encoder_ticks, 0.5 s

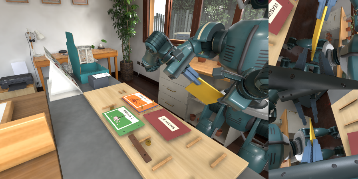R joints 62 32 -47 103 -61 98 -3, 348 -49 224, -52 58 -63, 77 0 -63, 3. L joints 54 33 -45 110 -65 95 -2, 322 41 193, -51 -60 -62, -77 0 64, 30. Torso joints 432. Base. Camera 809 232 423, -49 -76 -43, -84 55 -1
2752,2407,1514,3220,1356,3167,2015,3,2663,2419,1532,3298,1308,3126,2024,30,432,0,0,2048

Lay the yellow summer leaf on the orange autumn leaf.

2712,2440,1537,3230,1340,3105,2022,0,2680,2477,1578,3264,1369,3188,1984,30,432,0,0,2048
